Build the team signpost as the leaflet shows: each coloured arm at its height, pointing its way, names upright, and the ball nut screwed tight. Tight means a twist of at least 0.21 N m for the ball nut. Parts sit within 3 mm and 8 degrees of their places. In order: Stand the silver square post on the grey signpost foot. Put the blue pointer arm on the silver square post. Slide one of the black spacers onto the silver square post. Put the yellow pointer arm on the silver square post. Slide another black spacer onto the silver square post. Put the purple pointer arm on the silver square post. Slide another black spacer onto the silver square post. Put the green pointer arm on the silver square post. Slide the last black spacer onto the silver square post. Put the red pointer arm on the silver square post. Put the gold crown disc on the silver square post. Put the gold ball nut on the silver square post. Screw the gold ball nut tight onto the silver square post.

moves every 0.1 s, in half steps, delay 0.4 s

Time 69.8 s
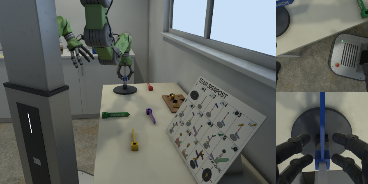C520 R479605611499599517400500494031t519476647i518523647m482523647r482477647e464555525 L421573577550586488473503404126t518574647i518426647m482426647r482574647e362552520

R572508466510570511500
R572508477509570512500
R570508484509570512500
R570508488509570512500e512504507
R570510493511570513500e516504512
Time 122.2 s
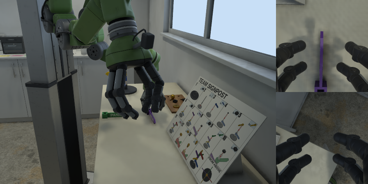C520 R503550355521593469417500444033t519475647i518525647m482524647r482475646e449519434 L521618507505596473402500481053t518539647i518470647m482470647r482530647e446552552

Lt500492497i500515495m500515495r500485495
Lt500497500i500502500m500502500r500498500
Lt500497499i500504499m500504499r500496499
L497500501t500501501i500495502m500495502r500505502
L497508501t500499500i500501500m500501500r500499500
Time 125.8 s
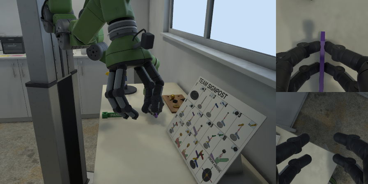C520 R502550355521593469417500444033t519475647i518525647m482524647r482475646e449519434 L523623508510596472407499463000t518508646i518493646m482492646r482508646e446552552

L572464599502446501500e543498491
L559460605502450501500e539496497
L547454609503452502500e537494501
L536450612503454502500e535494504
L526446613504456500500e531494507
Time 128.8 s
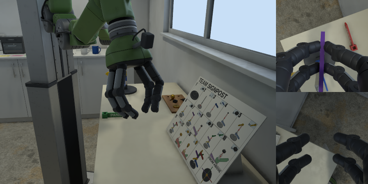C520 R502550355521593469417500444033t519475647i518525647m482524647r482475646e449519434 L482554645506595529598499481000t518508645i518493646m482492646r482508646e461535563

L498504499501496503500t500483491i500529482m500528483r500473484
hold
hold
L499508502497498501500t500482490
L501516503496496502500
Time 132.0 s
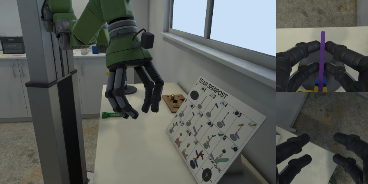C520 R502550355521593469417500444033t519475647i518525647m482524647r482475646e449519434 L476591647496595531600501507004t518511646i518490647m482490647r482510647e459544554

Li500497500
Lt500501500
hold
hold
Lm500500501r500500501
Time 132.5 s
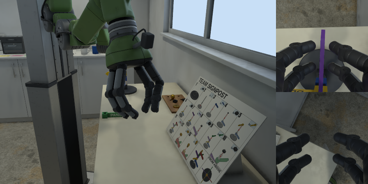C520 R502550355521593469417500444033t519475647i518525647m482524647r482475646e449519434 L476591647496595531600501507019t518517646i518482646m482483646r482517646e459544554

hold
L499498502t500504500i500496500m500496500r500504500
L499484502t500506501i500493501m500494500r500506500
L500468500500504500500i500494500
L501456498499516502500t500503500
L507448497497532505500
L520456493496550507500
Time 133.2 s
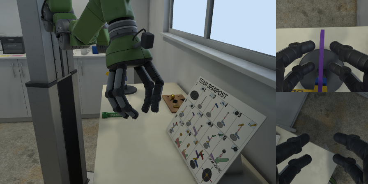C520 R502550355521593469417500444033t519475647i518525647m482524647r482475646e449519434 L476591647496595531600501507022t518519646i518481646m482481647r482519647e459544554

L536468487496562507500
L553482481496568507500
L568492475498568508500e507506504
L579502468499568506500
L588508462500570504500
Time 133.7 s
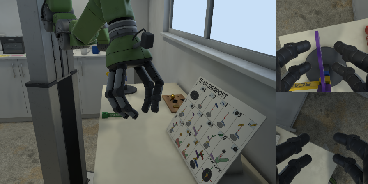C520 R502550355521593469417500444033t519475647i518525647m482524647r482475646e449519434 L479580646500595530599505484033t518524646i518476646m482476647r482524647e459542556

L596516457500570504500
L600524453501568505500
L602530449502566504500
L603534445502566504500
L600538441501564503500
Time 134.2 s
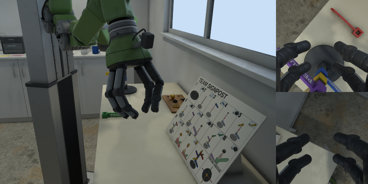C520 R502550355521593469417500444033t519475647i518525647m482524647r482475646e449520434 L498578638511596525569510429033t518525646i518475646m482476647r482524647e461543556

L598540437501562503500
L594542432501558503500
L591544429499556502500
L586544426497556501500
L582544421497556501500
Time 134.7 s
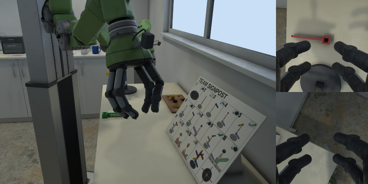C520 R503550355521593469417500444033t519475647i518525647m482524647r482475646e449520434 L526587624519597517514515402033t518525646i518475646m482476647r482524647e464545557

L578542416495554501500
L573542413493554500500
L570542409491552499500
L565540406488552500500
L562540404486554501500
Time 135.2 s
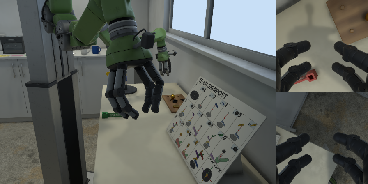C520 R503550355521593469417500444033t519475647i518525647m482524647r482475646e449520434 L550599604522597506462514409033t518525646i518475646m482476647r482524647e472546558

L555540407481556500500
L542536425479552499500
L528532449480544498500
L514522473485530498500
L503512490489518498500
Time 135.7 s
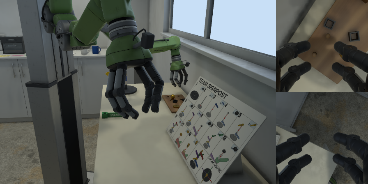C520 R503550355521593469417500444033t519475647i518525647m482524647r482475646e449520434 L569610578518598487422506438033t518525646i518475646m482476647r482524647e485545559

L498506499494508499500
L499502502
L497500501500500500500
hold
hold
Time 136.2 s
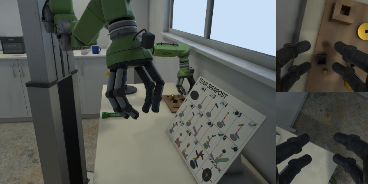C520 R503550355521593469417500444033t519475647i518525647m482524647r482475646e449520434 L576618565510594469405499469033t518525646i518475646m482476647r482524647e498541561

hold
hold
hold
L497498501
hold
hold
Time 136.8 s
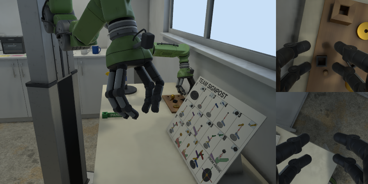C520 R503550355521593469417500444033t519475647i518525647m482524647r482475646e449520434 L576618565510594468405499470033t518525646i518475646m482476647r482524647e498541562

L497510501
L496524500
L498534499499502497500
L498540499
L497534501
L497524501
hold
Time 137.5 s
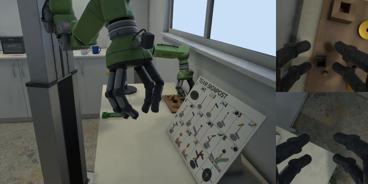C520 R503550355521593469417500444033t519475647i518525647m482524647r482475646e449520434 L575622565510594467405499470033t518525646i518475646m482476647r482524647e498541562

hold
L497500501
hold
Lm500510500
Lm500514497r500497500
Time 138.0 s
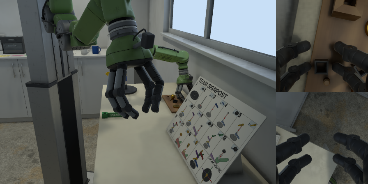C520 R503550355521593469417500444033t519475647i518525647m482524647r482475646e449520434 L575628565510594467404500470033t518525646i518475646m482476647r482524647e501541563

Lm500515496r500489499
Lm500516494
L498500499m500515493
Lm500515493
hold
Lm500512494r500490498
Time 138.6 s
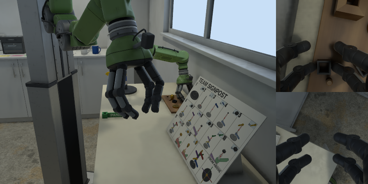C520 R503550355521593469417500444033t519475647i518525647m482524647r482475646e449520434 L575628565510594467404500470033t518525646i518475646m482486645r482522647e501541563

Lm500512495
hold
hold
L497486498m500511495
L498468496
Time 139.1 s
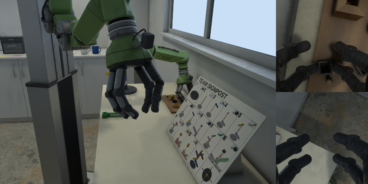C520 R503550355521593469417500444033t519475647i518525647m482524647r482475646e449520434 L575628565510594467404500470033t518525646i518475646m482489643r482522648e501541563

L497442482509506493500e465518477
L493424461518512490500e447526459
L487416432523516488500
L487416413522518487500
L484418406521520489500m500509496
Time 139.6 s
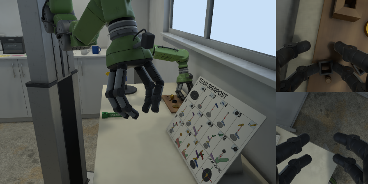C520 R503550355521593469417500444033t519475647i518525647m482524647r482475646e449520434 L575625565510594467404500470033t518525646i518475646m482490643r482523648e499541562

L484416406518520490500
L484414409515520490500
L484412414512522491500
L482408417510526492500
L479406418508526491500
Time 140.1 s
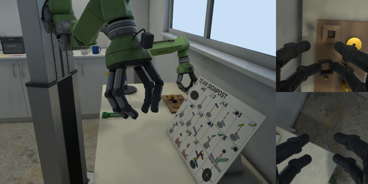C520 R502550355521593469417500444033t519475647i518525647m482524647r482475646e449520434 L572604548518597484402515486033t518525646i518475646m482490643r482523648e485546551

L478406419506526490500
L478408419503528490500
L478410419501528491500e512480477
L478414419501528491500e515480474
L480424428501526491500e514480476
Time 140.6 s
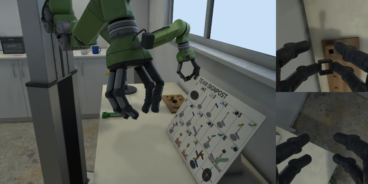C520 R503550355521593469417500444033t519475647i518525647m482524647r482475646e449520434 L568580525525596491404526509033t518525646i518475646m482490643r482523648e480543544

L483436439500524493500
L488456458499518495500
L492472474499512495500
L496486488499508497500
hold
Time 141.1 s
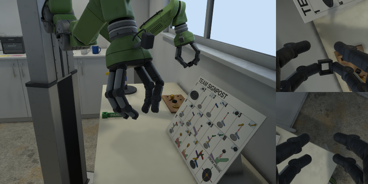C520 R503550355521593469417500444033t519475647i518525647m482524647r482475646e449520434 L563557504532594487412534532033t518525646i518475646m482490643r482523648e482538538

hold
hold
hold
hold
L498500503
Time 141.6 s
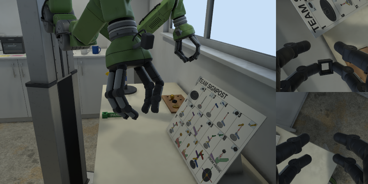C520 R502550355521593469417500444033t519475647i518525647m482524647r482475646e449520434 L561550497534593484417537541033t518525646i518475646m482490643r482523648e483536535

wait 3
B500500502
B498499509
B496498520
B493497532
B491497543
L495498504 B490496552
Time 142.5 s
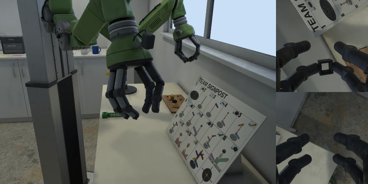C520 R503550355521593469418500443033t519475647i518525647m482524647r482475646e449520434 L561551498533593484417537541033t518525646i518475646m482490643r482523648e483536536

B488495559
B487494566
B486494572
B485494577
B484493579
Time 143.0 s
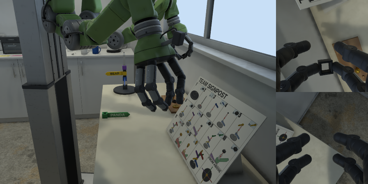C520 R520550367526593472427500432033t519475647i518525647m482524647r482475646e454520437 L556551516536593489412537528033t518525646i518475646m482490643r482523648e474536542

B484493580
B485493580
B485494578
B485494574
B486494568
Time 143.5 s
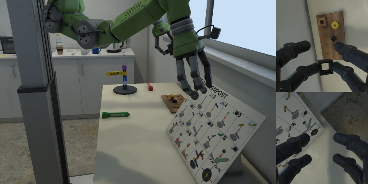C520 R545550395532593480449500414033t519475647i518525647m482524647r482475646e463520444 L539551549537593499407537503033t518525646i518475646m482490643r482523648e454536550

B488494561
B490495553
B491497545
B493498535
B495498524
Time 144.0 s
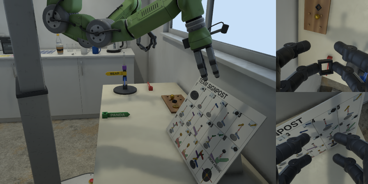C520 R562550429536593490474500403033t519475647i518525647m482524647r482475646e470520454 L514551575536593509410537477033t518525646i518475646m482490643r482523648e432536553

B498499513
hold
hold
hold
hold
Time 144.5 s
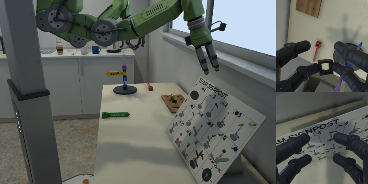C520 R567550447537593495487500401033t519475647i518525647m482524647r482475646e472520460 L500551585535593514414537465033t518525646i518475646m482490643r482523648e419536552

hold
L491500507498492499500
L487502518494482499500
L482504534488468497500
L476506548483456497500
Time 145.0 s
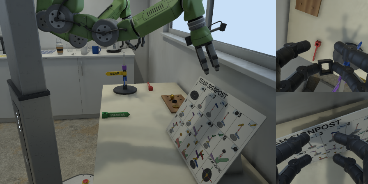C520 R567550448537593495487500401033t519475647i518525647m482524647r482475646e472520460 L500551586534593514414537465033t518525646i518475646m482490643r482523648e419536552

L468508565481444496500
L463510574480438495500
L458510578478438494500
L456508578476438493500
L455506580473440491500
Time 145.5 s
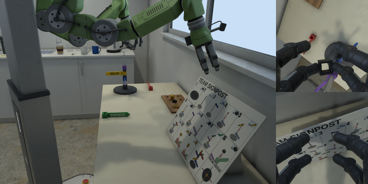C520 R567550448537593495487500401033t519475647i518525647m482524647r482475646e472520460 L496552594532594514428534439033t518525646i518475646m482490643r482523648e418535554

L456504578471442490500e492488537
L461508565473450491500e493494535
L471510548477460491500
L483510525485474494500
L490510508490484497500
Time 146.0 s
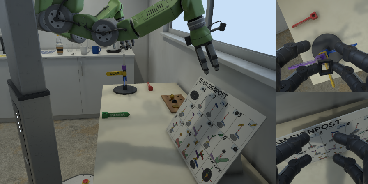C520 R567550448537593495487500401033t519475647i518525647m482524647r482475646e472520460 L485555615531595509476517404033t518525646i518475646m482490643r482523648e415531562

L496506500
L498502499498496499500
hold
hold
hold
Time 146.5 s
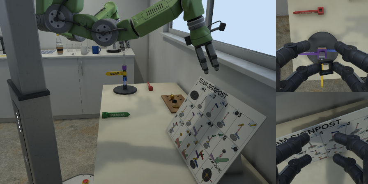C520 R567550448537593495487500401033t519475647i518525647m482524647r482475646e472520460 L480558624535594502504501400033t518525646i518475646m482490643r482523648e414530567

L499502502496504500500
L498502503489506498500
L498504508483508497500
L499506509478508498500
L501504510478508498500
L499504509482508499500
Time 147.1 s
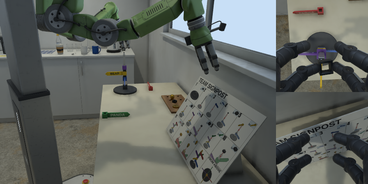C520 R567550448537593495487500401033t519475647i518525647m482524647r482475646e472520460 L480558624535594501504499400033t518525646i518475646m482490643r482523648e414529568

L497512505489506498500
L498520499
L499522497
L498520499
L498518499
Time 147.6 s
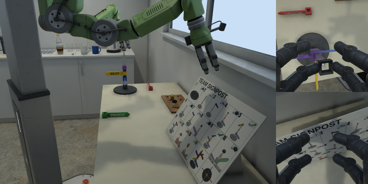C520 R567550448537593495487500401033t519475647i518525647m482524647r482475646e472520460 L481560626536592482497482402033t518525646i518475646m482490643r482523648e416524576

L498520499
L498522499
L498524499499500497500
L496530500501498491500
L494538499500496481500
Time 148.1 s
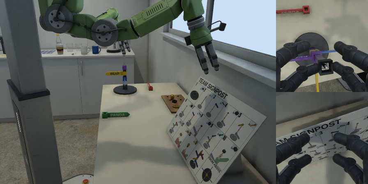C520 R567550448537593495487500401033t519475647i518525647m482524647r482475646e472520460 L481565626536591480496480402033t518525646i518475646m482490643r482523648e416526577

L491540499499494471500
L491536499500492465500
L490534501500492465500
L491532499500494472500
L496530500500496481500
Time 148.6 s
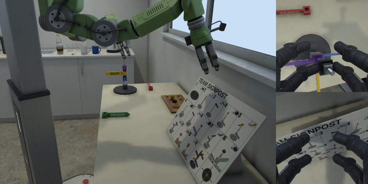C520 R567550448537593495487500401033t519475647i518525647m482524647r482475646e472520460 L481573626542588480495480402033t518525646i518475646m482490643r482523648e413531575

L498528499
L498516499499498497500
hold
L497502498
hold
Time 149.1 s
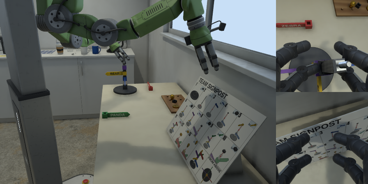C520 R567550448537593495487500401033t519475647i518525647m482524647r482475646e472520460 L480582626565574482495480402033t518525646i518475646m482490643r482523648e406540569

Lm500492500r500502498
Lm500493499r500506498
Lm500493498r500507498
Lm500493498r500503498
Lm500493498r500498500
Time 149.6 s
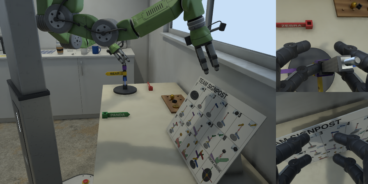C520 R567550448537593495487500401033t519475647i518525647m482524647r482475646e472520460 L480584626566573482496480402033t518525646i518475646m482491643r482523648e405540568

Lm500490500r500496501
Lm500487502
Lm500486503
Lm500490503
Lm500494503
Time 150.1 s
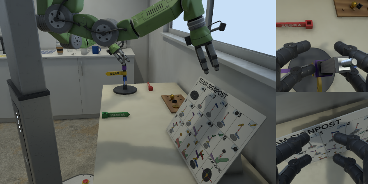C520 R567550448537593495487500401033t519475647i518525647m482524647r482475646e472520460 L480584626565573482496480402033t518525646i518475646m482482639r482528646e405541568

Lm500500503
Lm500504503
Lm500506503
Lm500505502
Lm500502501r500498499
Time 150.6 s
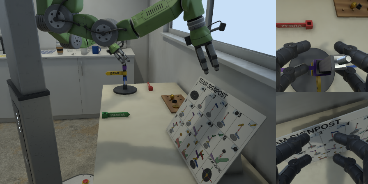C520 R567550448537593495487500401033t519475647i518525647m482524647r482475646e472520460 L480584626566573482496480402033t518525646i518475646m482472641r482525647e405540568

L498504496m500496503r500499499
L491496495m500496503r500498499
L482486491m500496504r500498500
L472470488m500497503r500499500
L465456484m500499501
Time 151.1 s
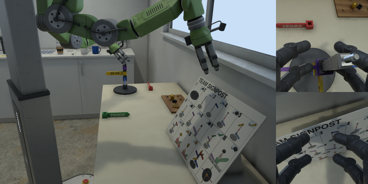C520 R567550448537593495487500401033t519475647i518525647m482524647r482475646e472520460 L480584627566573483496480402033t518525646i518475646m482479643r482526647e405540568

L456446483m500501499e484496484
L451440480500502500500m500501499e484496484
L460428474504500512500
L476420467510498527500
L516430449514498539500
